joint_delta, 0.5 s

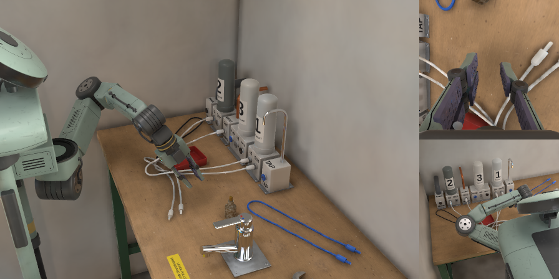R joints -66 106 61 139 -96 -84 3, 610 -69 94, 47 -10 -88, -87 -18 -45, 30. Torso joints 581. Base. Camera 202 -1207 949, 33 80 -51, 93 -38 1

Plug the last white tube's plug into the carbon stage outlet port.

R554474516401345426683500 B500500500
